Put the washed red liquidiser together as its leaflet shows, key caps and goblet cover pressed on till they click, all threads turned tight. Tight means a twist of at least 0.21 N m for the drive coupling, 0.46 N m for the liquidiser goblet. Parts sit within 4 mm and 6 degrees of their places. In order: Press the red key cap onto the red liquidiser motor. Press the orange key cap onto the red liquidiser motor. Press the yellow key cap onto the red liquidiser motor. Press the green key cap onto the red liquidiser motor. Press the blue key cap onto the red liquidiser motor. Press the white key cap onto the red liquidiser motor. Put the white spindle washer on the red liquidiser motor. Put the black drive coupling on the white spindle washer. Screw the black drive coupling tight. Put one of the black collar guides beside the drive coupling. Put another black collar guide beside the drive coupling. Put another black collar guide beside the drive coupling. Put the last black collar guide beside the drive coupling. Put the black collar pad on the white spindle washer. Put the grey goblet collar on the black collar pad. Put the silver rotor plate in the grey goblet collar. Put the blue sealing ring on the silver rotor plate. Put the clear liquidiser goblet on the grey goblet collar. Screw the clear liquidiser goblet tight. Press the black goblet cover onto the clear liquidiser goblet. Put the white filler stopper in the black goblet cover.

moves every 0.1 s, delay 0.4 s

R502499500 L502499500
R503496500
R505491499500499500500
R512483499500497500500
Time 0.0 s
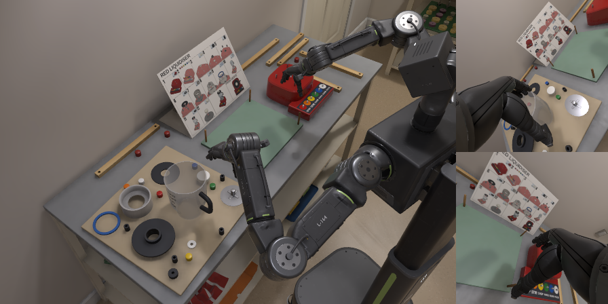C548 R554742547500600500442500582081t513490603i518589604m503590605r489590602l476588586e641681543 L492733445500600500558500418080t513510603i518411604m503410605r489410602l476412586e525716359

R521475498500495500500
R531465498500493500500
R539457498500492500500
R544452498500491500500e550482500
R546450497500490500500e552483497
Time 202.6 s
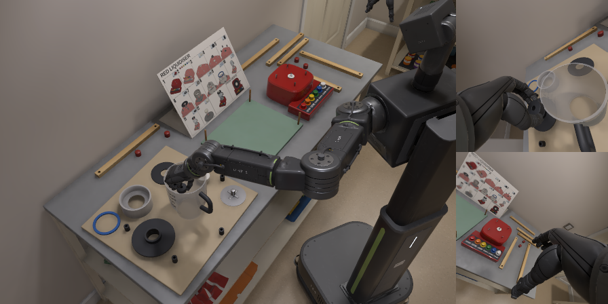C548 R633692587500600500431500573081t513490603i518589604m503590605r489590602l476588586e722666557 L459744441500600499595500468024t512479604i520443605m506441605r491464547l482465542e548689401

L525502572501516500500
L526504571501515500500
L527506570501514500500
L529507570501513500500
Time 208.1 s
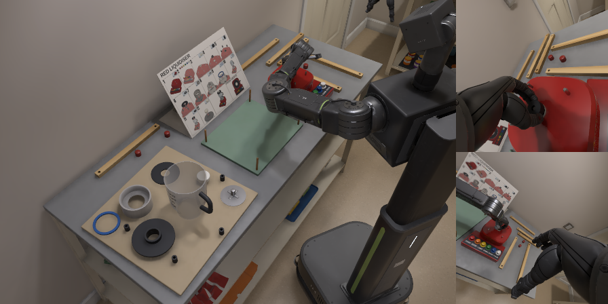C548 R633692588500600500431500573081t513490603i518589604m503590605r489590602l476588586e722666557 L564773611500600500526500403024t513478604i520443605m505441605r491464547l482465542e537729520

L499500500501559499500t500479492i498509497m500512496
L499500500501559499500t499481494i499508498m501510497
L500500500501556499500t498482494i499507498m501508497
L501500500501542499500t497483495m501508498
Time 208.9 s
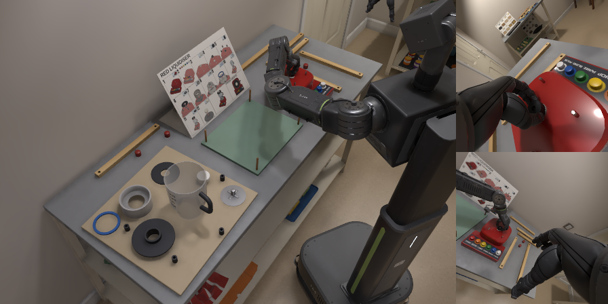C548 R633692587500600500431500573081t513490603i518589604m503590605r489590602l476588586e722666557 L564773611499600499422499438023t515478604i520444605m505443604r491464547l482465542e544727526

Lt496486496i499504499
hold
Lt498493498i500502499m500503499
Lt501500500i500501500m500501500
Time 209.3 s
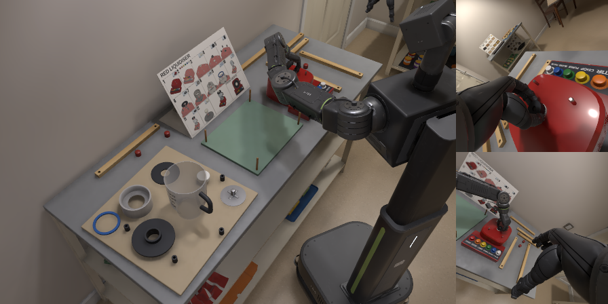C548 R633692587500600500431500573081t513490603i518589604m503590605r489590602l476588586e722666557 L564773611500600500414500449023t514479604i520444605m505443605r491464547l482465542e546726528

L500500500500498500500t500501500i500499500m500499500
L500499499500497500500t500501500i500498500m500498500
L499499498500485500500t499501500i500497500m500497500
L499498498500467500500t499502500i500497500m500497500
L499498497500450500500t499504500i500495500m500496500r500501503l500501503e466503472
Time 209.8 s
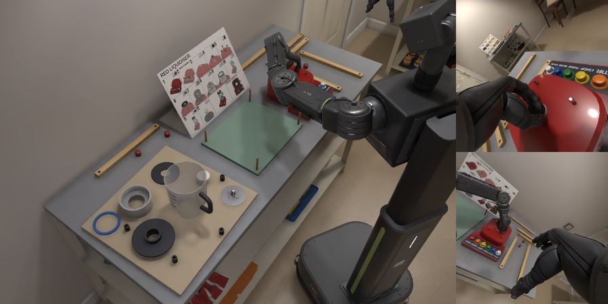C548 R633692588500600500431500573081t513490603i518589604m503590605r489590602l476588586e722666557 L564773611500600500414500449025t515481605i520444605m505442605r491464547l482465542e546727528

L500498497501440500500t499503500
L502499497501437499500r500502506l501502505
L502499498502436499500t499500500r500501503l500501503
L502499499502436499500l500500502
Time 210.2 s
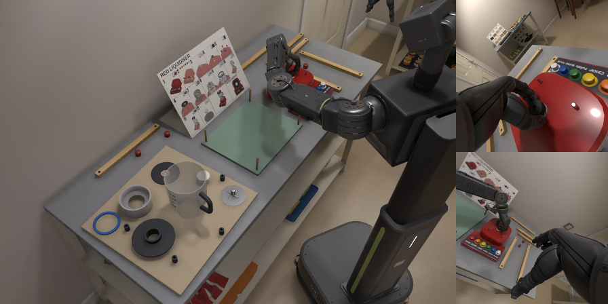C548 R633692588500600500431500573081t513490603i518589604m503590605r489590602l476588586e722666557 L563773611499600499426498432031t514483605i520440605m505439605r491464547l482465543e542728525

L501498500502435500500r500500502l500500501
L501498500502445500500r500501502l500500501
L500498500502464500500r500500502l500500501
Lr500500502l500500501
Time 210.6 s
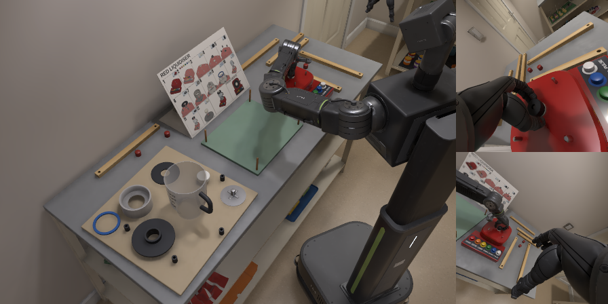C548 R633692588500600500431500573081t513490603i518589604m503590605r489590602l476588586e722666557 L564773610499600498486498401036t513485605i520437605m505437605r492466552l482467547e534727518

hold
hold
Ll501500501
hold
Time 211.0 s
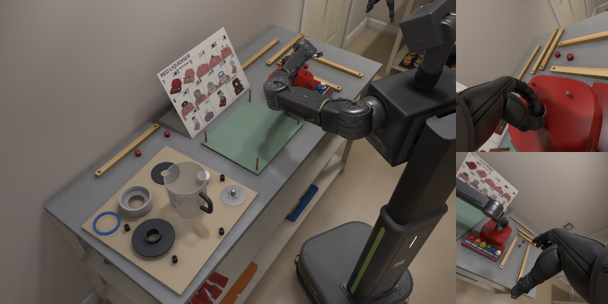C548 R634692588500600500431500573081t513490603i518589604m503590605r489590602l476588586e722666557 L564773611500600500540500408036t513485605i520437605m505437605r492466554l481466549e538728521

hold
L500499498l500501500
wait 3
L500500498t500497500i499503500m500502500
L500500498500501500500t500495500i499505500m500505500
Lt500495500
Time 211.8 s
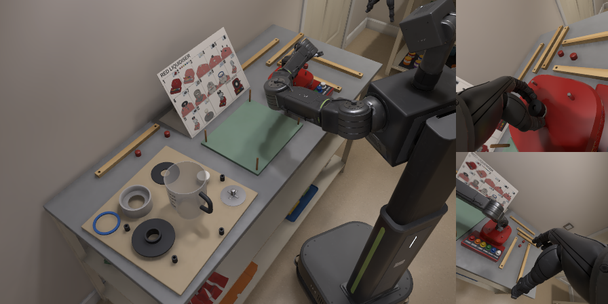C548 R633692588500600500431500573081t513490603i518589604m503590605r489590602l476588586e722666557 L564773611500600500543500410036t513485605i520437605m505437605r492466555l482468550e538728521

L500499499500502500500t500495500i500505500m500505500
L500499499500504500500i500501500m500501500
L500499498500509500500t500489497i500505499m500505498r500500498l500499499
L500499498500525500500t501480493i499510497m500509496l501500498e490495493
L500500498499542500500t502475491i499512496m499512495r500500497
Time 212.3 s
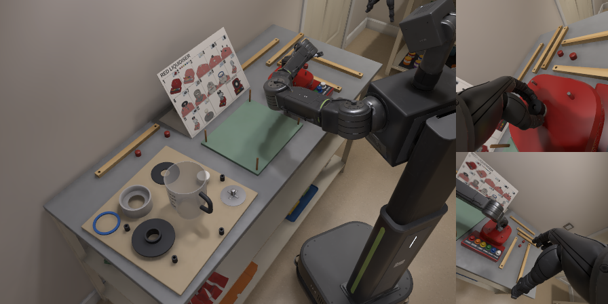C548 R633692588500600500431500573081t513490603i518589604m503590605r489590602l476588586e722666557 L564773611500600500542500409027t513480605i520440605m505441605r492466555l482468550e538728521

L500499498500555500500t501477492l501500498
L499499498500561499500t502476491i498514496m500514495r500500498l501500498
L499498499501563499500r500500498
L499498499501564499500r500500498l500500498
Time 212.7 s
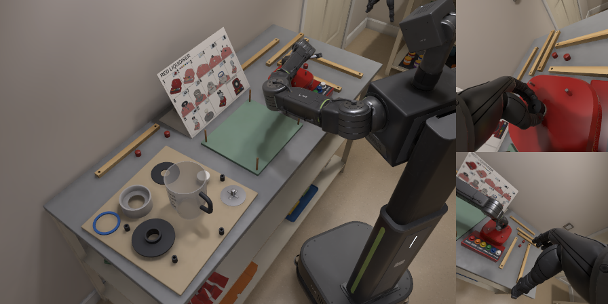C548 R633692588500600500431500573081t513490603i518589604m503590605r489590602l476588586e722666557 L564773611500600499521499402023t514477604i520442605m505441605r492466553l482467548e536727519

L500498499501564499500
L500499499501561499500t501477492i498513497m499513496r500500498l500500498
L501499498501545498500t500479493r500500498l500499498
Lt500480493i498512497m499512496
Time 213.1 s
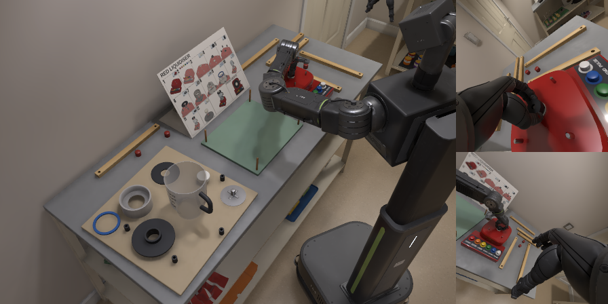C548 R633692588500600500431500573081t513490603i518589604m503590605r489590602l476588586e722666557 L563773611499600498455498411023t514477604i520442605m506441605r492467551l483467546e535727519

Lt499481494i499511498m500510497r500499499
Lt500483495i499509498m500508497r500499499l500499499
Lt499485496i499508498
L501499498t500487496i499506498m500506498r500499499
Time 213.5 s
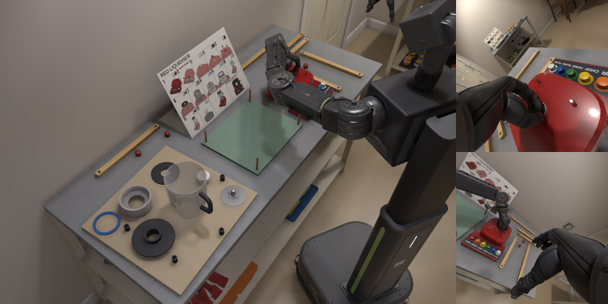C548 R634692588500600500431500573081t513490603i518589604m503590605r489590602l476588586e722666557 L563773611500600499416499445023t514478604i520442605m505442605r492467549l482467544e543727526

Lt500493498i500503499m500503499
Lt500499500i500500501m501500500r500500501
L500499498500498500500t501500500i500499500m500499500r500501501
L500499498500497500500t500501500i500498500m500498500
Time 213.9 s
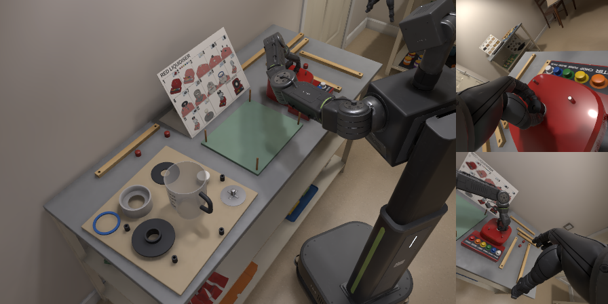C548 R633692588500600500431500573081t513490603i518589604m503590605r489590602l476588586e722666557 L564773611500600500414500449024t513478604i520442605m505442605r492465548l482465543e545726527

L500499498500485500500t500501500i500498500m500498500
L499499498500467501500t500502500i500497500m500497500
L499499498500450501500t500505500i500496500m500496500r500500502l500501501e467503472
L500499498501441500500m500498500l500502505
L502499497502437499500t500503500r500499504l500501504
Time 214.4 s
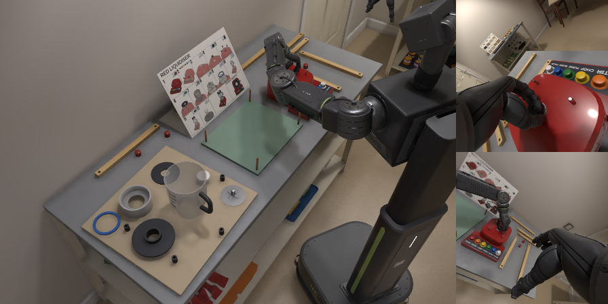C548 R633692588500600500431500573081t513490603i518589604m503590605r489590602l476588586e722666557 L564773611500600499416499445028t513481604i520440606m505440605r492466548l482465543e544726526

L503499498502436499500r500500503
L502498499502435499500r500501503l500500501e502495504
L501498500502435500500r500501502l500500501
L500498500502445500500r499500503l501500503
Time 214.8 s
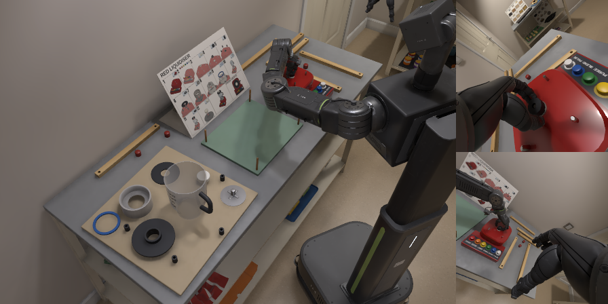C548 R633692588500600500431500573081t513490603i518589604m503590605r489590602l476588586e722666557 L563773610498600498453497412035t513485604i520436606m505436605r492466550l482467546e536727520

L500498500502464500500
hold
Ll500500501
hold
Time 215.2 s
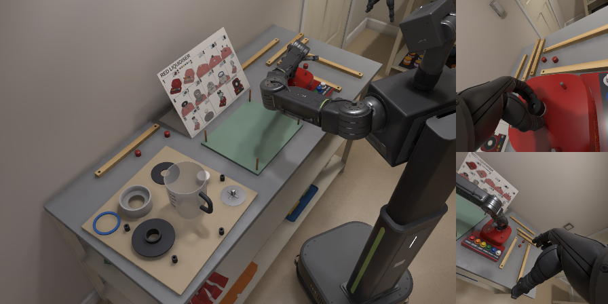C548 R633692588500600500431500573081t513490603i518589604m503590605r489590602l476588586e722666557 L564773610500600499528499404036t513485604i520436606m505437605r492467554l482467548e536726520

hold
Lt500497500i500504500m500503500
L500499499500501500500t500495500i500506500m500505500
Lt500495500i500506500
